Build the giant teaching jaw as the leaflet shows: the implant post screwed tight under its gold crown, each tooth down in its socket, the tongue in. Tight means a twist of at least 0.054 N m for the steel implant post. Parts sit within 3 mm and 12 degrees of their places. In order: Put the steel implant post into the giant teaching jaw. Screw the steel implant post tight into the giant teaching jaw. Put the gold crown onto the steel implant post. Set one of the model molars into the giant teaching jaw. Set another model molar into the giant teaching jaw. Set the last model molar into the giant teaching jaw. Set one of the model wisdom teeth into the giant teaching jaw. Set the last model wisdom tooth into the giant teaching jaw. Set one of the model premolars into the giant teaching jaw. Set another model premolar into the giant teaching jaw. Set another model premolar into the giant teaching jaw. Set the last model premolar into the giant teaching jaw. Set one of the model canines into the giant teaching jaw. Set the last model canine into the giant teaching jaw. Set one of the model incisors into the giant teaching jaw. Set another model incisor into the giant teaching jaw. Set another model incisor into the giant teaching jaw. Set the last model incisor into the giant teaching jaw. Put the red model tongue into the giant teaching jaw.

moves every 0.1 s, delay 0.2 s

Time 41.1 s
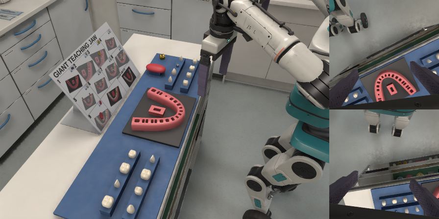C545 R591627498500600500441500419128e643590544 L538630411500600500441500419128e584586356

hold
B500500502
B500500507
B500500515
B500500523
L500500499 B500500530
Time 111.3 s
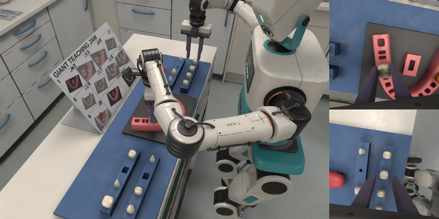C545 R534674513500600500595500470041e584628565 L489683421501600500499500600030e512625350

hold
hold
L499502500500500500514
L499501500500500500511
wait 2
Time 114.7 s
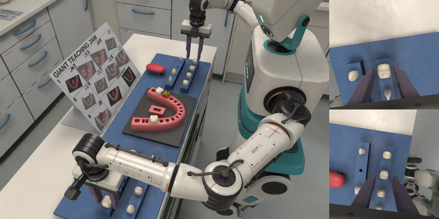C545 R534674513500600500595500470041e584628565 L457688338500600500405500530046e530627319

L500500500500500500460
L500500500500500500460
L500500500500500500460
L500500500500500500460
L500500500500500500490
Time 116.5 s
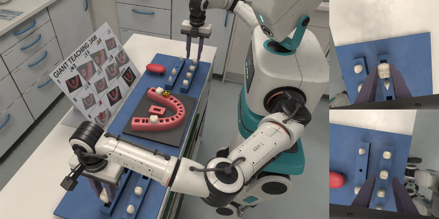C545 R534674513500600500595500470041e584628565 L458674340500600500406500533030e529623321

L514492549500522500500
L516498557500525500500e494497508
L517500561500527499500e491494513
L517500562500528499500
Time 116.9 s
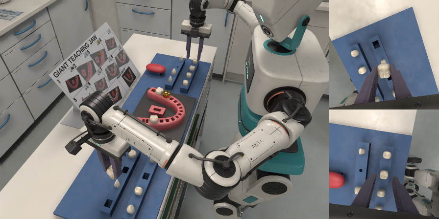C545 R534674513500600500595500470041e584628565 L463669360499600500420499560030e527621324

L517500562501528499500
L517500562501527500500
L518500562501527500500
L517500562501528500500e484496532
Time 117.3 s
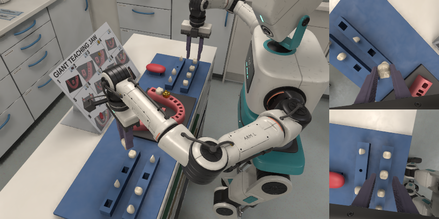C545 R534674513500600500595500470041e584628565 L471669387500600500452500588030e520620334

L516500560501527500500e485495535
L515500553501523500500e487497534
L512502544501519500500e490498530
L508508528501513500500e494503518
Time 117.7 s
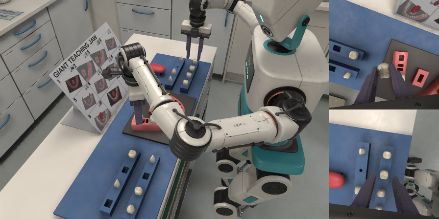C545 R534674513500600500595500470041e584628565 L478669413500600500490500600030e514618349

L504514513500506500500
L501514505501502500500
L500510501
L500505499
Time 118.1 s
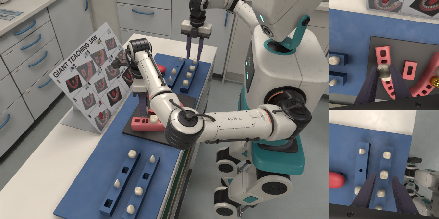C545 R534674513500600500595500470041e584628565 L481674421500600500503500600030e512620354

hold
hold
hold
L500506500
L500513500
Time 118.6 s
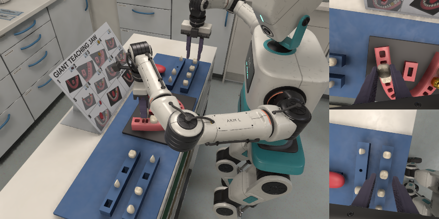C545 R534674513500600500595500470041e584627565 L481675421500600501503499600030e512621354

L500518500
L500518500
L500516500
L499511500
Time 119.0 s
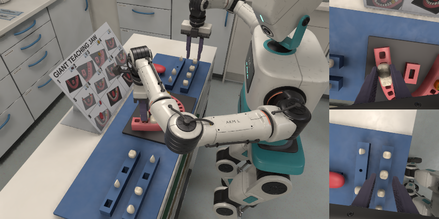C545 R534674513500600500595500470041e584627565 L481681421500600501503499600030e512624353

L499506500
hold
hold
L499502500500500500515
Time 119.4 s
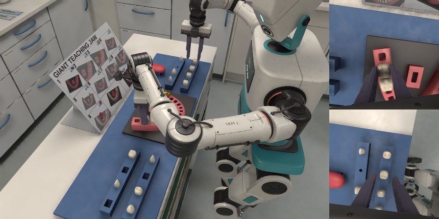C545 R534674513499600500595501470041e584627565 L481685421500600501503499600030e512626353

L499501500500500500511
hold
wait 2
L500499500
L501494500
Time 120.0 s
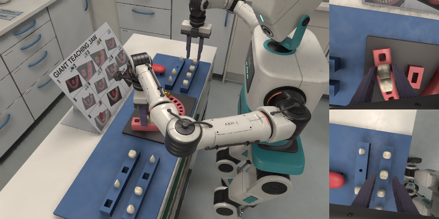C545 R534674513500600500595500470041e584628565 L480685421500600501503499600041e511626353

L500488500
L499481498500498500500
L499478495500495500500e502486498
L497484486500487500500
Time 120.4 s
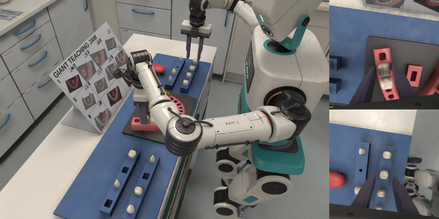C545 R534674513500600500595500470041e584627565 L480680421500600501502499600041e512624353

L495494476499478500500
L493499469500470499500
L492500465500466499500
L492501463500465500500
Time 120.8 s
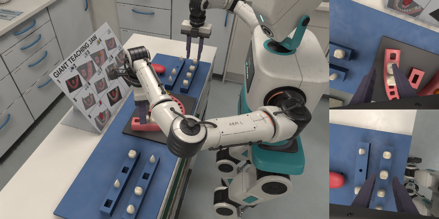C545 R534674513500600500595500470041e584628565 L478676412500600501471499596041e514621346

L491501463499465500500e511498477
L491500463499465500500
L492500464500465500500
L493505467500468500500
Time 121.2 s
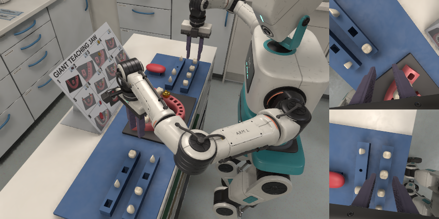C545 R534674513500600500595500470041e584628565 L474676395500600500426500567041e519621336

L494511473499474499500
L496521483499483499500
L497528491500491500500
L499523496
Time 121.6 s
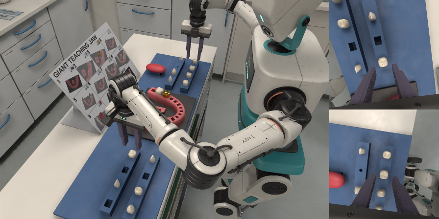C545 R534674513500600500595500470041e584628565 L472681384500600500406500533041e522624329

L500514499
L500506500
hold
hold
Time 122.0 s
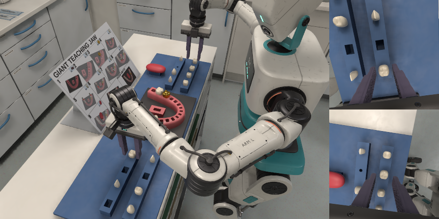C545 R534674513500600500595500470041e584628565 L472688382500600500405500530041e523628328

L500500500500500500460
hold
hold
hold
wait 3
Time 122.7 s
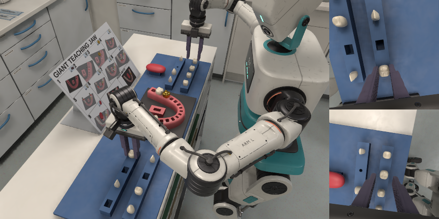C545 R534674513500600500595500470041e584628565 L472689382500600500405500530025e523628328

hold
L500495500
L500488500e499492502
L500476501e499486503
L500466502500501500500
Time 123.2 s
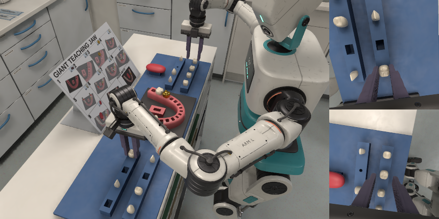C545 R534674513500600500595500470041e584628565 L472686382500600500405500530024e523626328

L500464505499505500500
L501469510499510500500
L501480520500519500500
L500492528500527500500
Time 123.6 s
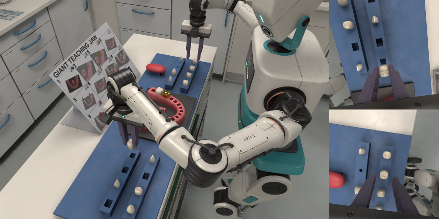C545 R534674513500600500595500470041e584628565 L472672385500600500407500538024e522620331

L500499533500531500500
L501500534500533500500
L501500535500533500500e489497525
L500500535501533500500e491495524
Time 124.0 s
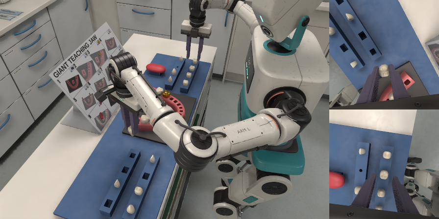C545 R534674513500600500595500470041e584628565 L472669399500600499434501575024e516619341

L500500535501534500500
L501500534500533500500
L501501530500529500500
L501502525501524501500
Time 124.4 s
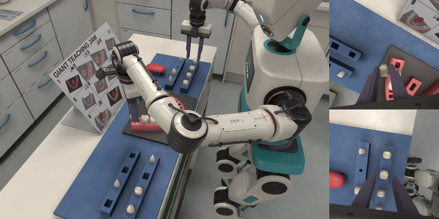C545 R534674513500600500595500470041e584627565 L472669414501600499479501598024e512618353

L500508516501515501500
L500514508500507500500
L500514502500503500500
L500510500
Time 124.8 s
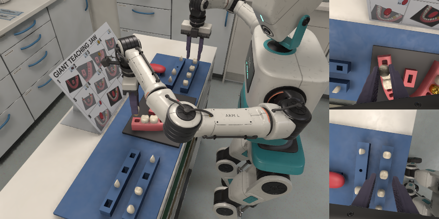C545 R534674513500600500595500470041e584627565 L472673422500600499504501600024e511620359

hold
L500501500
hold
L500500500
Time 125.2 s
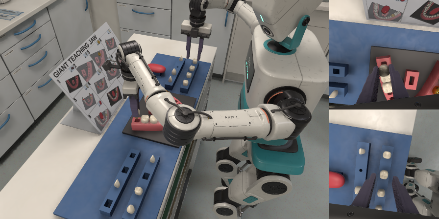C545 R534674513500600500595500470041e584627565 L472676422500600500505500600024e511621359

L500501500
L500506500
L500513500
L500517500
L500518500e500507497
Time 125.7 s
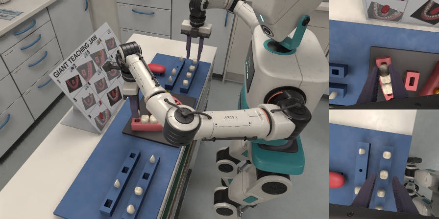C545 R534674513500600500595500470041e584627565 L472678422500600499505501600024e510623358

L500516500e500505498
L500512500e500503499
L500506500501500499500
L500502500
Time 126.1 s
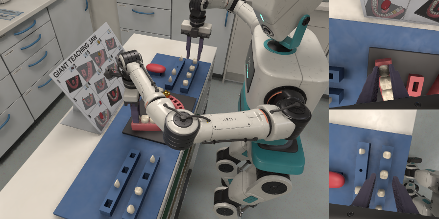C545 R534674513500600500595500470041e584628565 L472685422500600500505500600024e510625358

L500502500500500500500
hold
L500502500500500500514
R499502499 L500502500500500500511
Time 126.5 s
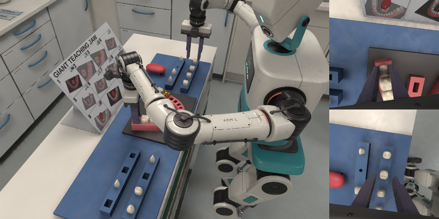C545 R534674513499600500595501470041e584628565 L472685422500600500505500600024e510625357

R499506498e500499500 L500501500
R499515497e502500501
R499523497e502505501
R499527497
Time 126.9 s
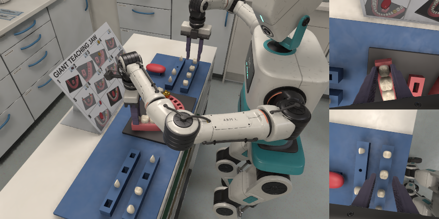C545 R533677512500600500595500470041e584628565 L472685422500600500505500600035e510625357

R500527498 L500498500500500500503
R500519499 L500493500
R500510500 L500487500
L501477495500497500500
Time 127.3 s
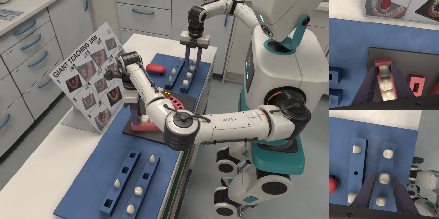C545 R533688512500600500595500470041e585631566 L472684422500600500505500600035e511624357

R500501500 L502471487500493500500
L503479470500485500500
L504491452500476499500
L506498439500470499500
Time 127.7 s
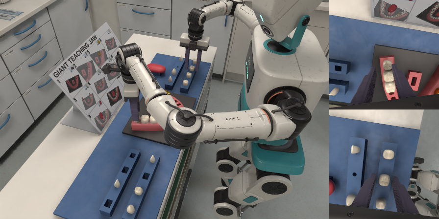C545 R533689512500600500595500470041e585632566 L473674415500600500493500600038e512621352

L507500434500467500500e525501447
L508500432499465500500e528501451
L507500431499465499500e531503455
L507500431500465499500e533504459
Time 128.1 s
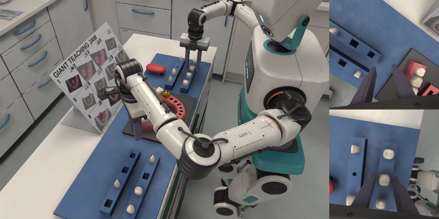C545 R533689512500600500595500470041e585632566 L476674387499600500446499584038e523622329

L507500432500466499500e535504463
L506500438499469500500
L505500448499474500500
L503500466499483499500
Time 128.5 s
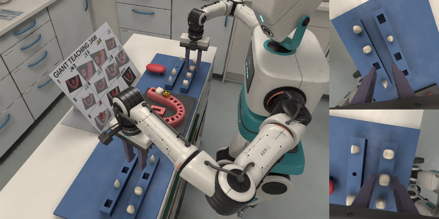C545 R533689512500600500595500470041e585632566 L479674357500600501411499546038e538624313

L502500483499492499500
L501500494499497500500
hold
hold
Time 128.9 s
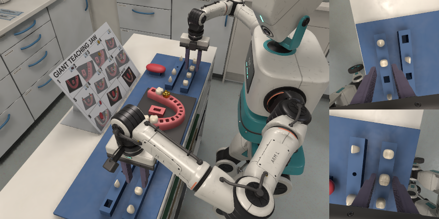C545 R533689512500600500595500470041e585632566 L480674347500600500405500530038e542625309

hold
R500500500500500500460
hold
hold
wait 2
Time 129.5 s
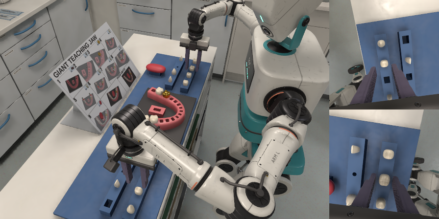C545 R533689512500600500595500470027e585632566 L480674347500600500405500530038e542625309

hold
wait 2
R500495500
R500488500
R500476500
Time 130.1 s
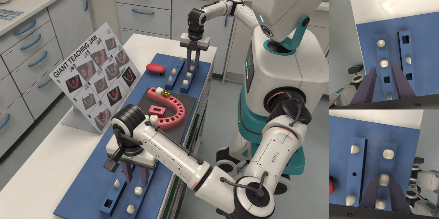C545 R533688512500600500595500470024e585632566 L480674347500600500405500530038e542625309

R499466499500499500500
R494464494500495500500
R487469488500490499500
R477481478500481499500e466486484
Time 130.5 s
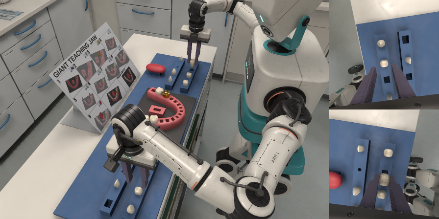C545 R532675511499600500596501473024e581628564 L480674347500600500405500530038e542625309

R468493468500473500500e460484478
R462498463500469501500e457489473
R459500462500467501500e457495469
R458501460500466501500e460492465
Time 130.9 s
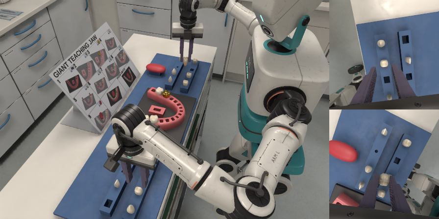C545 R519670498501600500600499510024e564622555 L480674347500600500405500530038e542624309

R458501460500466501500e464487462
R458500460499466502500e468491461
R459500461499467502500e470495458
R464501466500471502500
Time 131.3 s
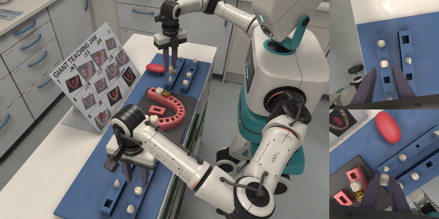C545 R501670480501600500581499558024e547618537 L480674347500600500405500530038e542624309

R470502472500476501500
R481509483499484501500
R490515492499492501500
R496515498
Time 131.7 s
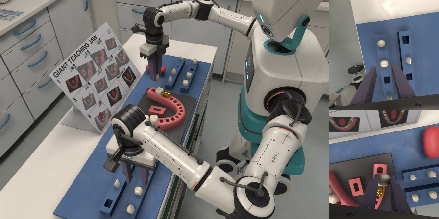C545 R488671468501600500555500583024e538618522 L480674347500600500405500530038e542625309

R499510500
R500505500500500501500
hold
hold
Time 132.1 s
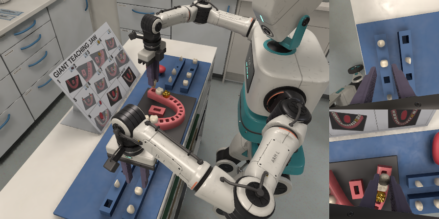C545 R487676467500600499553501585024e538621523 L480674347500600500405500531038e542625309

hold
R500506499
R500513498
R500517499
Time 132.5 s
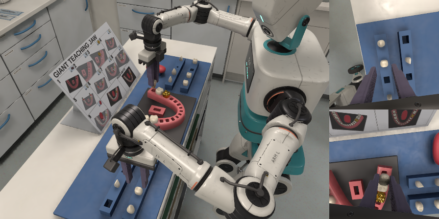C545 R487677467499600499553501585024e538621523 L480674347500600500405500530038e542625309

R500518500
R501516500
R500512499
R500507499
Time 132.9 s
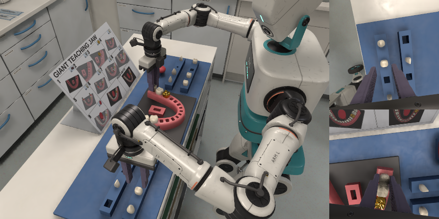C545 R488684467499600500554501584024e538625523 L480674347500600500405500530038e542625309

hold
L499500500
hold
R500502499500500499514
R500502499500500499511
R500501499
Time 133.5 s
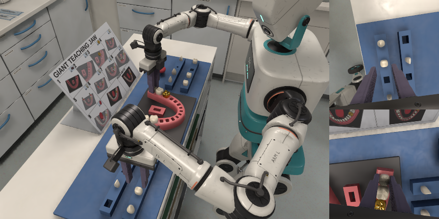C545 R488685467499600500554501584024e537626523 L480674347500600500405500530038e542625309

hold
hold
hold
R500498500
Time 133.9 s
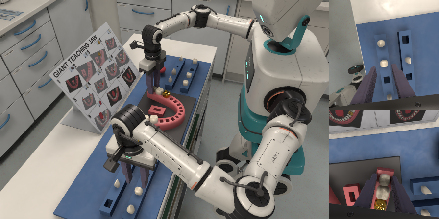C545 R488686467500600500554500584035e537626523 L480674347500600500405500530038e542625309

R500493500
R500487500500500500503
R502481501500502500500e502486501
R505477503500506500500e503485503
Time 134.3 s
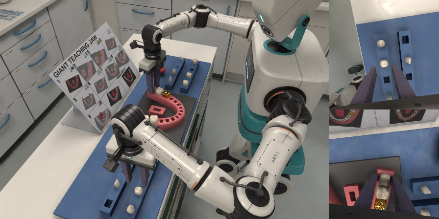C545 R488684467500600500554500584035e537625523 L480674347500600500405500530038e542625309

R514484506500515500500
R523494509500524500500
R530499513500530500500
R533500514500535500500
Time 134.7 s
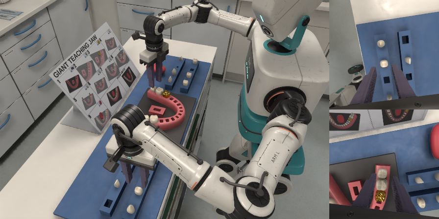C545 R492676469500600500567500574038e540621528 L480674347500600500405500530038e542625309

R535501515500537499500e517497525
R536501515500537499500
R535500515500537499500
R534500514500536499500
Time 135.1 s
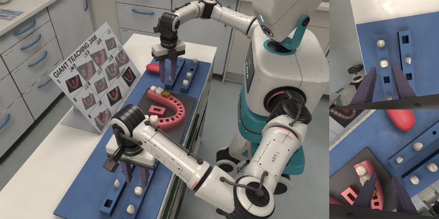C545 R507676475499600500595501530038e548620540 L480674347500600500405500530038e542625309

R530504512500532499500
R525510510500526499500
R516521506500516499500e510506511
R507528503500507499500
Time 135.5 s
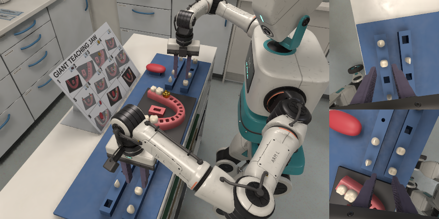C545 R521678481499600500598501480038e556621548 L480674347500600500405500530038e542625309

R502524501
R500515500
R500507500
R500502500
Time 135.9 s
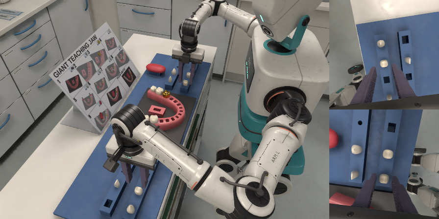C545 R524688482500600500595500469038e557625549 L480674347500600500405500530038e542625309

hold
hold
R500500500500500500462
hold
hold
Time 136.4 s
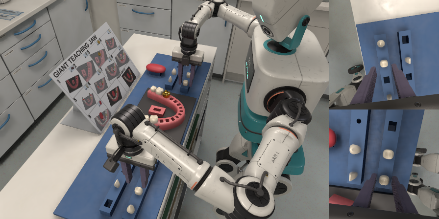C545 R524689482500600500595500470038e557625549 L480674347500600500405500530038e542625309

hold
hold
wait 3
R500494500
R500487500
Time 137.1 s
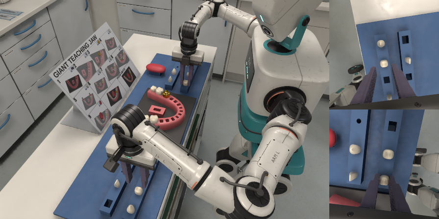C545 R524689482500600500595500470023e557625549 L480674347500600500405500530038e542625309

R499474499500501500500
R499463497500502500500
R496463488500506500500
R492471476500511499500e483479478
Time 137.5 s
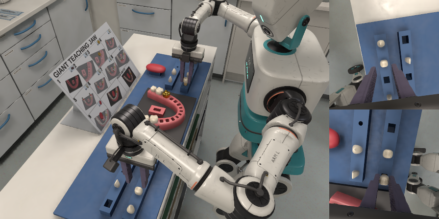C545 R524680482500600500595500469023e556620549 L480674347500600500405500530038e542624309

R486484460500519499500e474481466
R481494447500526500500e468486454
R479499439500530501500e468489446
R478500436500531501500e473490443
